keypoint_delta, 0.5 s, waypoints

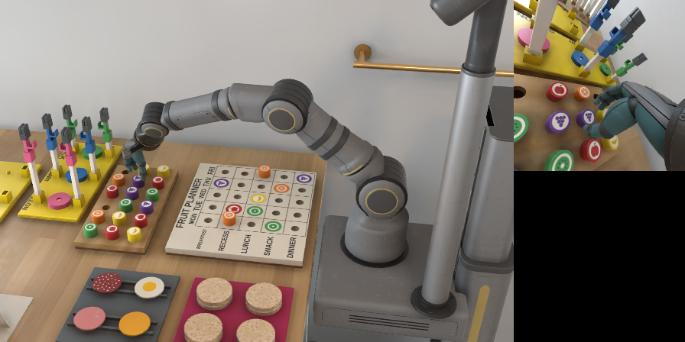R -297 922 1370, 0 100 0, -60 0 80, 39, tips 13 13 105, 20 65 105, 5 65 105. Base. Camera 984, 0 56 83, 100 1 0

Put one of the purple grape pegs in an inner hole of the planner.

R500524500491500513511500487t500509500i500491500m500492500 B500500500
